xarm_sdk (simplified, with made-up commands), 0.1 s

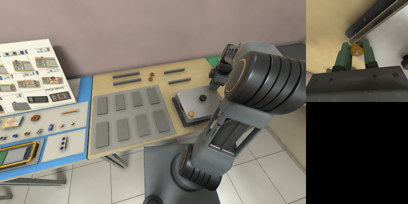R 432 -198 80, 0 0 -100, -93 38 -1, 26. Base. Head -4 54. Camera 13 161 548, 58 -4 -81, -7 -100 0
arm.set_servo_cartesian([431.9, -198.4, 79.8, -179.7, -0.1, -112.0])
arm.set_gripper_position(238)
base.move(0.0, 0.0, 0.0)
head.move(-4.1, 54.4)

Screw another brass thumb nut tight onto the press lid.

arm.set_servo_cartesian([430.9, -198.3, 79.8, -179.7, -0.1, -125.1])
arm.set_gripper_position(0)
